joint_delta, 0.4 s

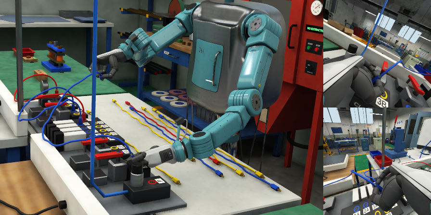R joints 59 5 -58 92 4 -86 113, 594 29 234, 43 51 -74, 77 -64 0, 2, tips 17 34 106, 19 57 107, 6 45 63. L joints 33 25 10 45 93 -39 -10, 634 397 72, 54 -76 -37, -82 -58 -1, 2, tips 18 -35 106, 18 -58 107, 6 -45 63. Torso joints 385. Base. Camera 1202 1636 633, -46 -85 -28, -89 46 6

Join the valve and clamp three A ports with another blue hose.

R500500500500500500500498t501509495i501491496m500500500 L496505500504498498503498t501495498i501504499m500500499 B500500500
